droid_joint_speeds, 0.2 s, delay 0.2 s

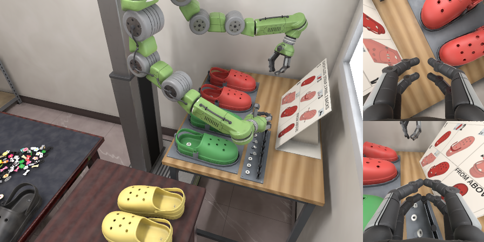R joints 14 -9 64 21 100 -97 8, 562 -72 110, 28 89 -36, 96 -24 15, 0, tips 18 -6 146, 18 7 146, -18 12 147, -18 -12 147. L joints 17 31 44 21 73 -147 19, 572 290 151, -21 -28 -94, -88 46 6, 16, tips 18 16 147, 18 -16 146, -18 -16 147, -18 16 147. Torso joints 722. Base. Camera 547 -1045 898, -28 70 -66, 94 34 -3

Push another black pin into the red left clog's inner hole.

[-0.25, -0.13, 0.19, 0.26, -0.03, -0.46, -0.44, 1.00, 0.000, 0.000, 0.000, 0.000, 0.000, 0.000, 0.000, 0.000, 0.000, 0.000, 0.000, 0.000, 0.00, 0.00, -0.01, 0.00, 0.00, 0.00, 0.00, 0.88, 0.000, 0.000, 0.000, 0.000, 0.000, 0.000, 0.000, 0.000, 0.000, 0.000, 0.000, 0.000, 0.000, 0.000, 0.000, 0.00]
